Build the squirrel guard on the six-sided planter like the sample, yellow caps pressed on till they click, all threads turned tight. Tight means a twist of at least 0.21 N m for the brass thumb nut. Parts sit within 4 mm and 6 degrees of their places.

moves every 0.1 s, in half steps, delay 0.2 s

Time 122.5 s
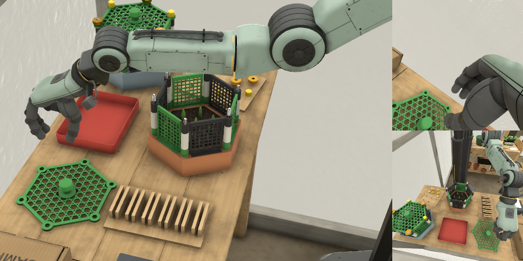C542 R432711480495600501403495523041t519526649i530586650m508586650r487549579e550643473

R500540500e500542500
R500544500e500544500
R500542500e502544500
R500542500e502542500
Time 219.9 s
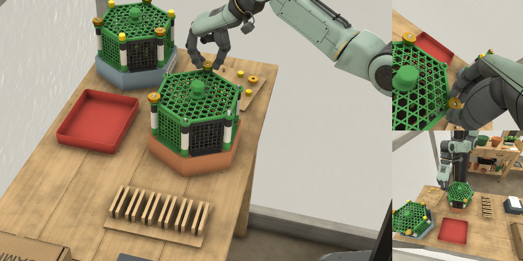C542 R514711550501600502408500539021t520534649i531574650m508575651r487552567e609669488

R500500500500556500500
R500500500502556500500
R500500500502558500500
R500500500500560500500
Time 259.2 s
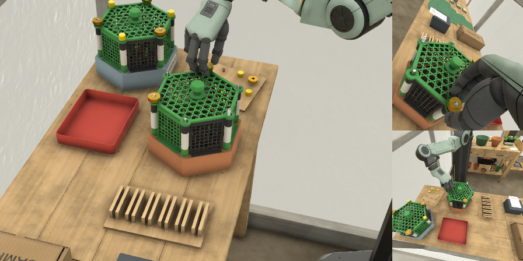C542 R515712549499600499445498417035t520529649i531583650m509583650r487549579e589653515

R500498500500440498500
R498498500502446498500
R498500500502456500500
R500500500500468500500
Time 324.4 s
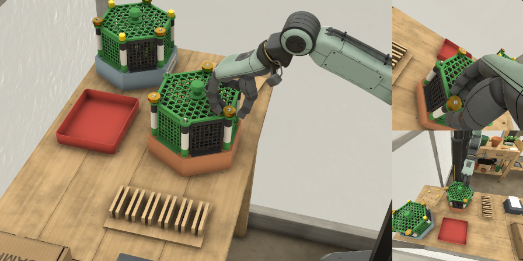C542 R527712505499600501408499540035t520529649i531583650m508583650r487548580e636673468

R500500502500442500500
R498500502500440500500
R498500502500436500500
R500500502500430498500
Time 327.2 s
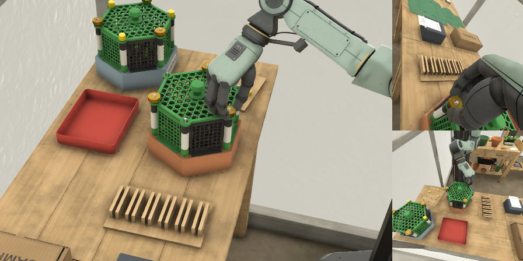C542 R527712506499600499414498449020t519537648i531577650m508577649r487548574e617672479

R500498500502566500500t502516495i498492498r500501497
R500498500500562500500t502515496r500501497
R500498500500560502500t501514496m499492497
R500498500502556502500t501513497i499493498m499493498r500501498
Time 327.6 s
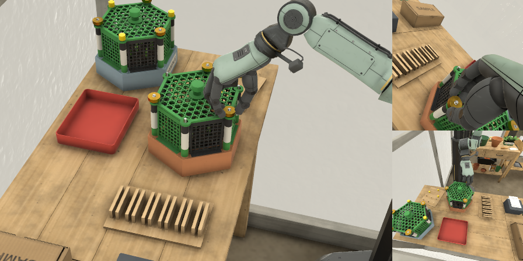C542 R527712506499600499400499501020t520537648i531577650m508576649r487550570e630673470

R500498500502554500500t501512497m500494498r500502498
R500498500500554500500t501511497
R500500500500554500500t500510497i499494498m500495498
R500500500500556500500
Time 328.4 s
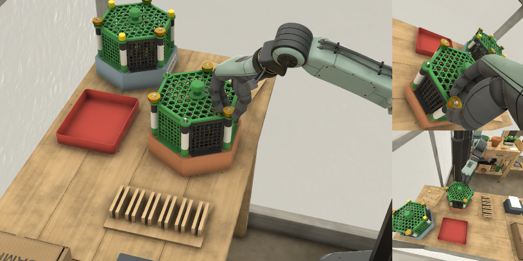C542 R526712505499600501437498577021t520536648i531577650m508576650r487552567e634673469

R500500502500578498500i499493498
R500500500500584498500m500495498
R500500500500580498500t500512497i499494498
R500498502500564498500
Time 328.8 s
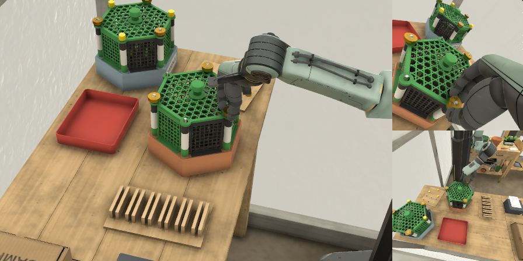C542 R526712505499600502488498599020t520536648i531576650m508575649r487552567e621673470

R502498502500544498500t500511497i499495498m500496498
R502498502500520498500i499496499
Rt500510498
R502498502500500500500t501511497i499495499
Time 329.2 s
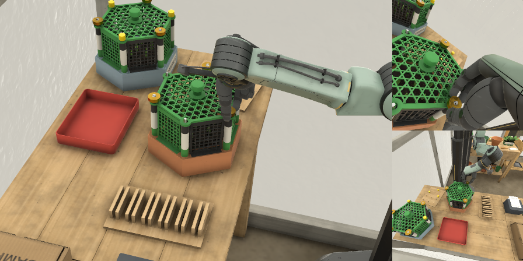C542 R526712505501600502531498595021t520536649i531576649m508575649r487552567e606670470

hold
hold
Rt500507498i499497499m500498499
R502500502498496500500t500502500i500499500m500499500
R502498500498484500500t500499500i500501500m500501500
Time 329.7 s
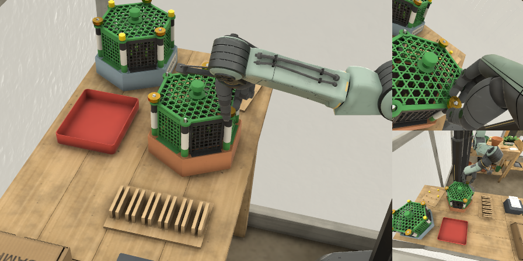C542 R526712505501600502532498595021t520536649i531576650m508575649r487552567e605670470

R502498500500470500500
R502498500500446500500t500499500i500501500m500501500
R502498500500422502500t500499500i500501500m500502500
R502498500500416502500t500496500i500504500m500504500
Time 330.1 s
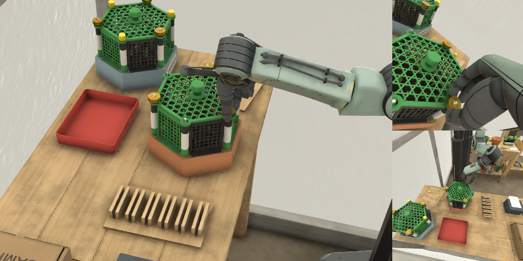C542 R526712506501600502521498598024t520534649i531578650m508576649r487552567e608671470

R502498500500420502500t500494500i500505500m500506500r500498504
R500500500500426502500t500496500r500497507
R500500500500430502500i499502500r500497509
R500500500500436502500r500499507
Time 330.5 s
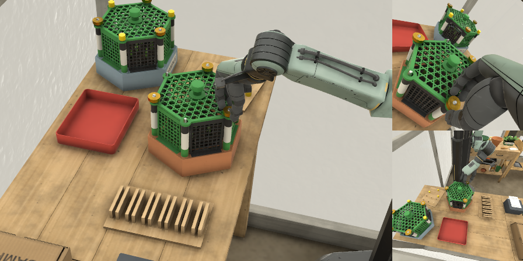C542 R527712505500600501462499592031t520530649i531581650m508581649r487551568e626673470

R500500500500440502500r500500505
R500498500500442502500r500500503
R502500502498444502500
R500500502498446502500
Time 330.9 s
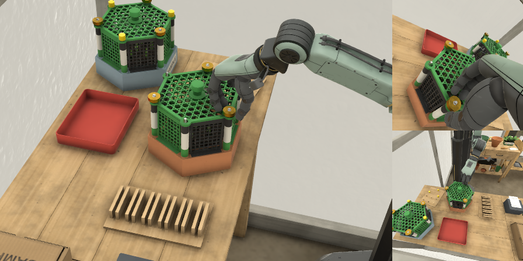C542 R527712505499600501422499563035t520528649i530583650m508583650r487549578e635673468

R500500502500446500500r500500501
R500500500500444500500
R500500500500442500500
R500500502500444500500
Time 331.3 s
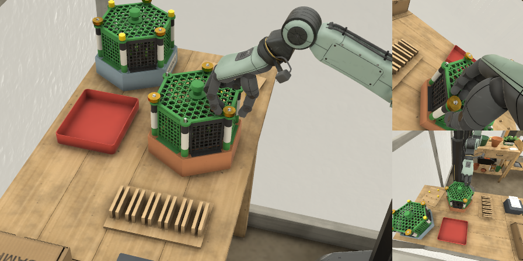C542 R527712506499600501403498524036t520528649i530583650m508583650r487549579e635673468

R498498502500450500500
R500500500500466500500
R500500500500486500500
hold
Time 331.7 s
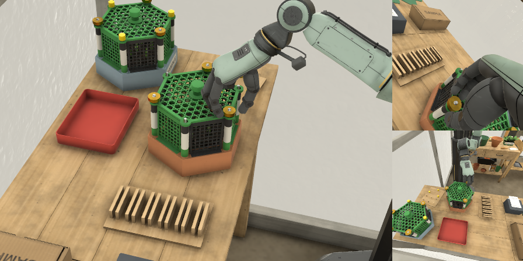C542 R527712506498600500402498482036t520528649i530583650m508583650r487549580e628673471

hold
hold
R500502500t500504500i500497500m500497500
R500504500t500506500i500495500m500495500
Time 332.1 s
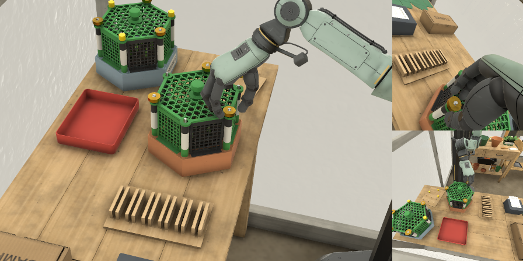C542 R527712506498600500403498476036t520528649i530583650m508583650r487549580e627673472

hold
Rt499505500i500495500m500495500
R500500500500504500500t499500500i501500500m500501500
R500500500500508500500t500509498i500496499m500496499r500500498
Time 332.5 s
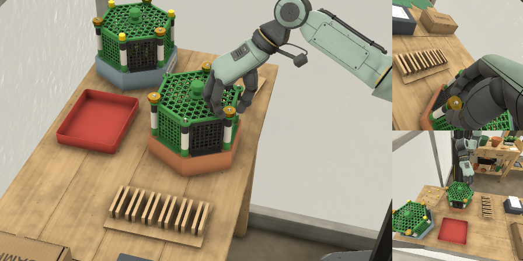C542 R527712506498600500403498476026t520533649i530579650m508579650r487549580e627673472

R500500500500522500500t502518494i499492497m500492496r500500496
R500500500500538500500t502521493i498490497m499490496
R500498498500548500500t502518494m499492497r500500496
R500498498500552500500t501516495i499492498r500500497
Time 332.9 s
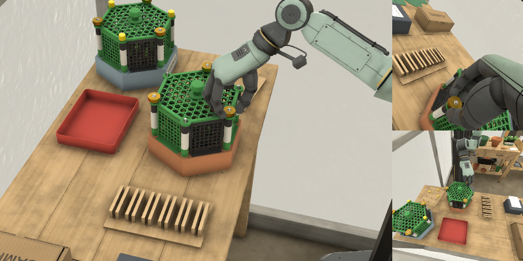C542 R527712506498600500401498485021t520536648i531576649m508577649r487549578e628673471

R500498500500552500500t502518495i499491498m500491497r500500497
R500498500500552500500r500501497
R500498500500552500500r500501497
R500498500500550500500t502516495i498492497m500492497r500501497
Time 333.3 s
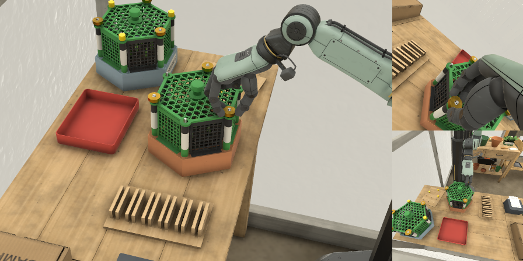C542 R527712505499600500403499523020t519537648i531576649m508577649r487549574e634673468

R500498500500550500500t502515496i499493498r500501497
R500498500500552500500t501513496i499494498m500493498r500501497
R500498500500556500500r500501498
R500500500500560500500r500501499
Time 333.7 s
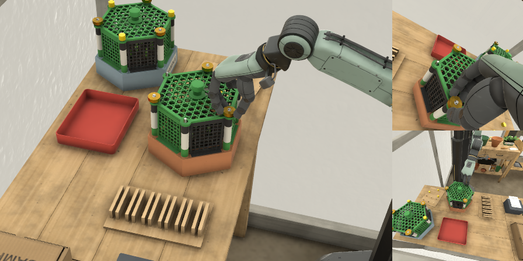C542 R527712505499600501419499559020t519537648i531576650m508577649r487550570e636673468

R500500500500564500500t502512497m499493498
R500498502500568498500i499495499
R500498502500564498500
R500498500500552498500
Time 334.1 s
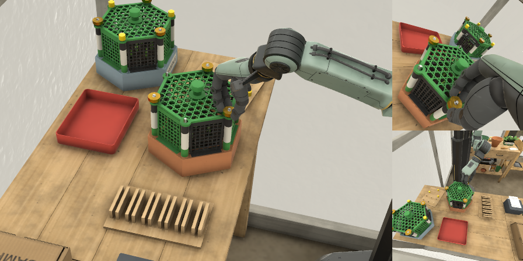C542 R526712505498600501454498589021t519537648i531576649m508577650r487551568e629673470

R502498500500530498500t502510497i499497499m500495498
Rt502508498m500496498
R502498502500502500500i499498499
Rt502509498i499497499m500495498
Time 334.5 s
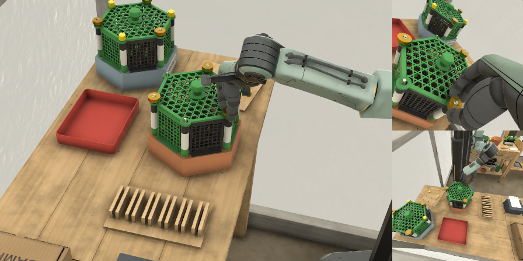C542 R526712505500600502490498600021t519536648i531575650m508577650r487551568e618673470

R502500500t502512497i499495499m500494498
Rt502510498i499496499m500495499
Rt500503499i500499499m500498499
Rt500499500i500501500m500501500
R502502500t500499500
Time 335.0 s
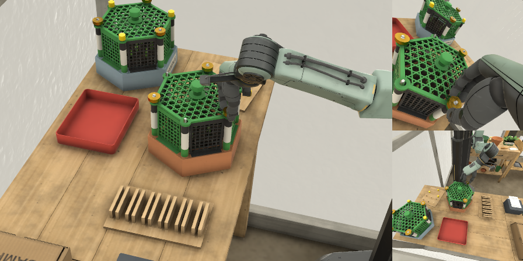C542 R526712505500600502491498600022t519536648i531576650m508577650r487551568e618673470

Rt500499500i500501500m500501500
R500500500t500499500i500501500m500501500
Rt500497500i500503500m500503500
Rt500496500i500504500m500503500
R500500500t500497500i500503500r500499502
Rr500498506
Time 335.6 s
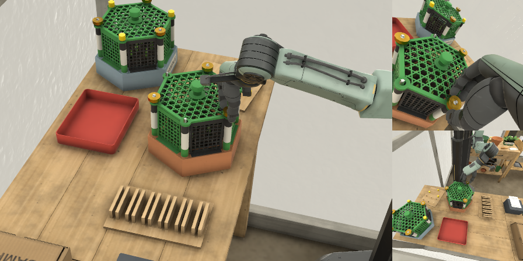C542 R527712505500600502491498600028t519533649i531579650m508580650r487551568e618673470

Rm500501500r500499506
Rr500499507
R500494500r500499506
R500474500r500499505
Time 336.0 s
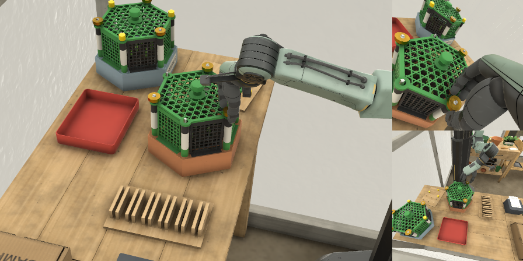C542 R527712505500600502491498600032t519531648i531582650m508582650r487550573e618673470

R501454506500496500500
R510454537500482498500
R520468572498466498500
R527492589498462500500
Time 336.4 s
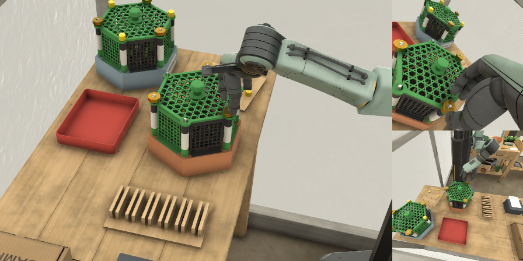C542 R527706507500600502488498599032t519530648i531581650m508582650r487549579e617673470

R527512591500464502500
R527522591500466500500
R525524589502466500500
R525524591502468502500
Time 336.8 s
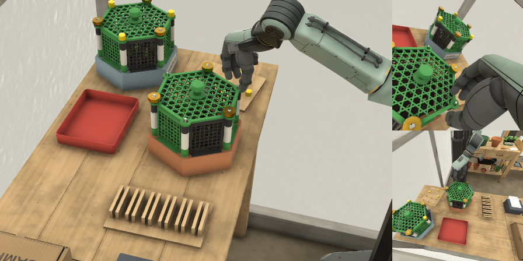C542 R532705526500600500461500592032t519530648i531582650m508582650r487549579e625673471

R526526597500472502500
R529530601500476500500
R529538603
R527548601
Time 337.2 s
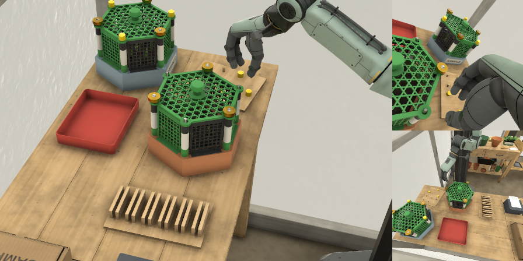C542 R538710547500600499440501580032t519530648i531582650m508582650r487549579e626673473

R525564591502500502500
R523578579
R518592560
R512596538
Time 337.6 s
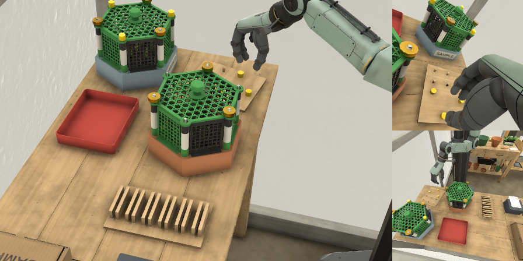C542 R544723568500600499437501578032t519530648i531582650m508582650r487549579e621672481

R505582519
R501562504
R500532498
R500510498
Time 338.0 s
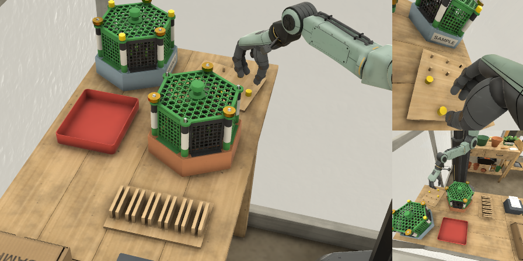C542 R546741576500600499437501578032t519530648i531582650m508582650r487549579e619671486

hold
hold
R499514496t500502500i500499500m500498500
R501528494i499500500m500499500
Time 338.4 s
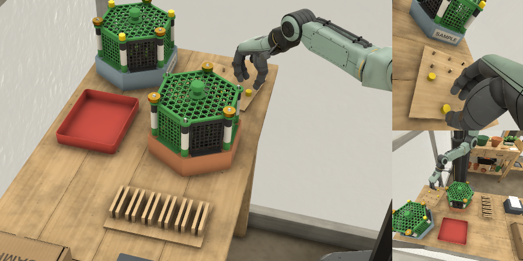C542 R546744575500600500437500578032t519530648i531582650m508582650r487549579e619671486

R501534496t501508499i499497500m500496499r500500499
R500532498t500502500i500498500m500498500r500500501
R500520500t501504499m500497499r500500499
Rt500498500m500500501r500500501
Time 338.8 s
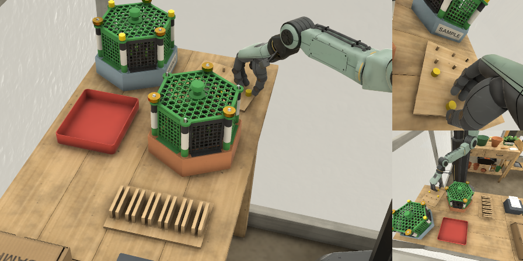C542 R546750575500600500437500578026t520535648i530580650m508580649r487549579e618671487

Rt500502500i500499500m500499500r500500499
Rt500506499i499496499m500497499r500500497
Rt500499501i500499500m500499500r500500501
Rt500500501i500497501m500496501
Rt500501501i500498501m500497501r500500502
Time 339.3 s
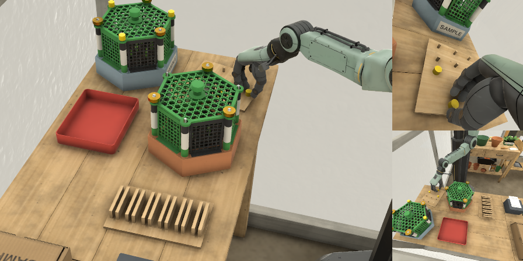C542 R546751575500600500437500578021t520537648i531578650m508578649r487549578e618671487

Rt500504500i500495500m500495500
Rt500505500i500494500m500495500
Rt500504500i500494500m500495500
Rt500501500i500494500m500495500
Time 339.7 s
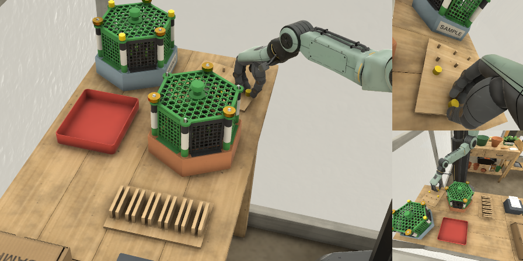C542 R546751575500600500437500578016t520539649i531574650m508573650r487549580e618671487

Rt500503499i500497499m500498499
Rt501512496i499495498m499495497r500500498
Rt502521493i498493497m499493496r500500496
R500496500t502522492i498491496m499491495
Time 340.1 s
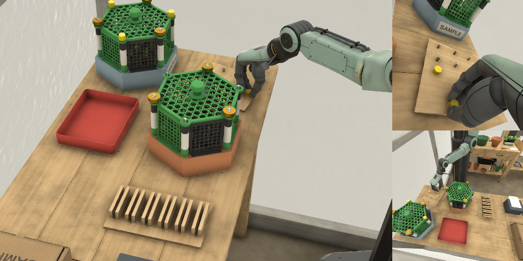C542 R546751575500600500437500578011t520539649i531569651m508569650r487549580e618671487

R500474500i498490496m500490496r500500496
R500450498r500500497
R497420496r500500497
R491398495500498498500m499490495r500501497
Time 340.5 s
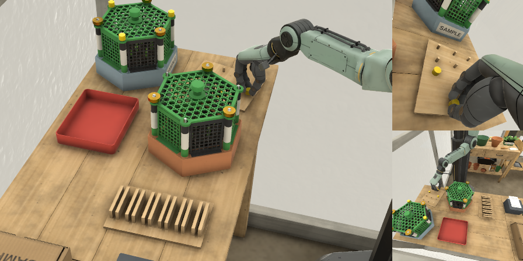C542 R546749575500600500437500578007t520543648i531569650m508569649r487549575e618671487

R476392488500496498500
R458398477r500501497
R438410468498498500500
R424424460498498500500r500501497
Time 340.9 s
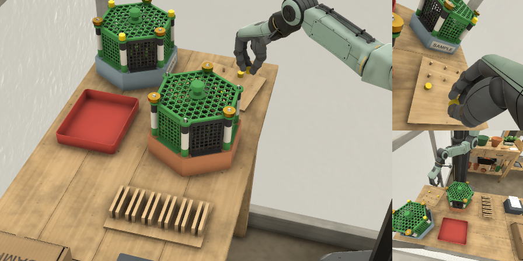C542 R544728573500600501436500577007t520543648i531569650m507569650r487550571e619672485

R417436455500498500500
R413444452500496500500
R407450451
R406458449498498500500
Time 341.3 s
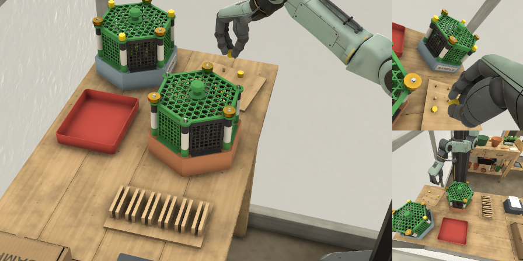C542 R528711565500600501435500576007t520543648i531569650m507569650r487551568e613670486

R406462447498498500500
R406466449498496500500
R406484449
R415508451t500519493r500501499
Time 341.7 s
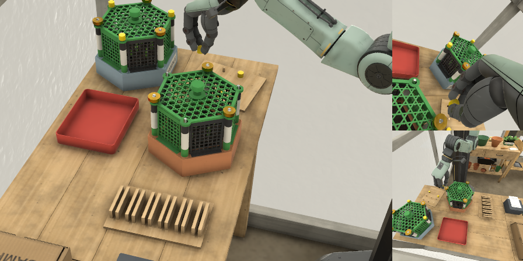C542 R507701553500600500434500575007t520543648i531569650m507569649r487551568e601667489

R446530470500498502500
R480544487
R497532496
hold
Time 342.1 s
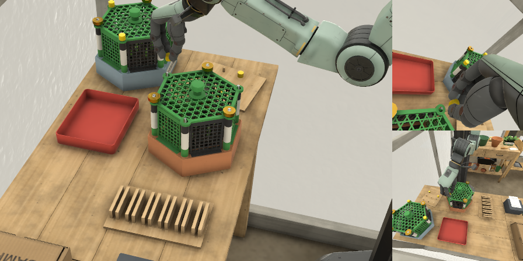C542 R490702543501600500433500574007t520543648i531569650m507569650r487552567e590663489

hold
hold
R502512498501500506500
R504522497502500512500
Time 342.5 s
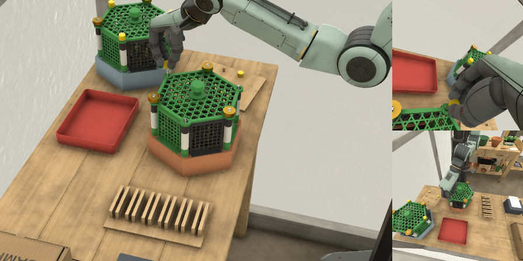C542 R490706543500600500433500574007t520543648i531569650m507570650r487552567e590663488

R504522497
R502516500
R500512500
hold
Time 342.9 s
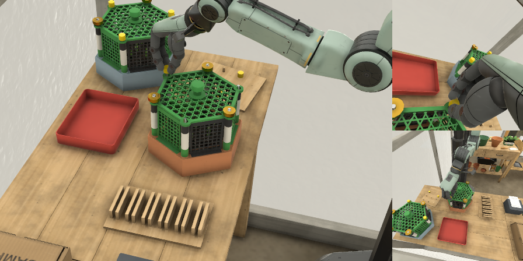C542 R490710543495600501433496574007t520544648i531569650m507570650r487552567e594665487

hold
hold
R500502500t501522492i498488496m500488495
R500506500t501524491i497487495m500487494
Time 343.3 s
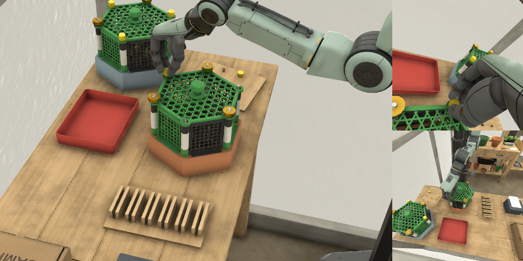C542 R490711543495600501433496574007t520543648i531569650m507570650r487552567e594665487

R500508500
R502510500t502525490
R502512500
R502516500500500500500
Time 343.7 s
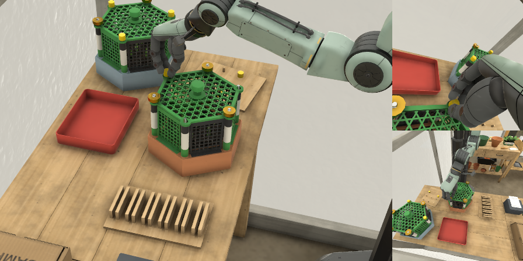C542 R490712543494600501433496574007t519543648i530568650m508569650r487552567e594665487

R502520500
R502522500
hold
hold
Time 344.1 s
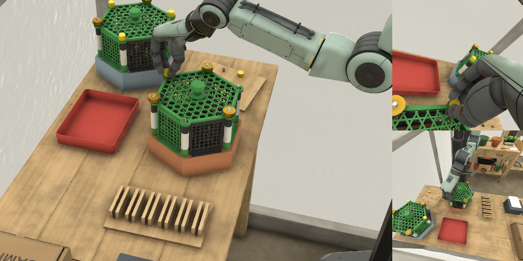C542 R490712543493600502433494574006t519543648i530568650m508569649r487552567e594665486

R502524500
R502528500
R502530500
R502530502
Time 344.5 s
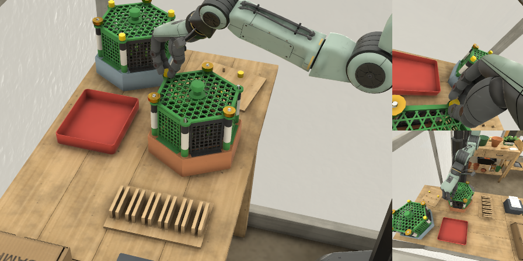C542 R489712542493600502433494574006t519543648i530568649m508569649r487552567e594665486

R502532502
R502530500
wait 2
R502514500
R502502500
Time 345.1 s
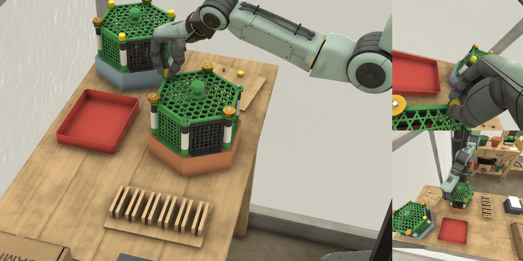C542 R489713543493600502433494574006t519542648i530568649m508568648r487552567e594665486

R502500500
hold
Rt503527490
hold
